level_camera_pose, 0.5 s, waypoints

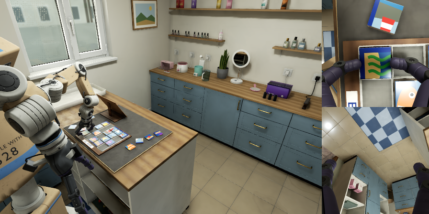R -197 426 353, 28 96 6, -20 0 98, 126, tips 0 -74 146, 0 74 147. L -539 803 1117, -30 91 27, 67 0 74, 43, tips 0 30 130, 0 -29 131. Base. Camera 1675, 0 47 88, 100 0 0
R451606338528596506480500598126t500500500i500500500 L365701529470591527567500574043t500500500i500500500 B500500500

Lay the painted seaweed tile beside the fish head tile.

L365701529470591527567500574050t500504500i500496501
